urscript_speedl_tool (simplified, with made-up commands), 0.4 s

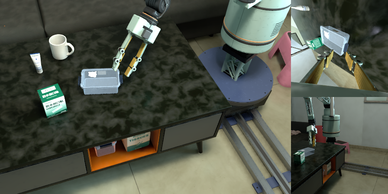R -55 1007 1034, -44 71 -55, 82 57 8, 57. Base. Camera 1117, 4 76 65, 100 -5 0

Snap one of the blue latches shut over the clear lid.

speedl(in_tool([0.027, 0.025, 0.052, 0.01, 0.01, 0.02]), a=5)
rq_move(172)
set_base([0.000, 0.000, 0.000])
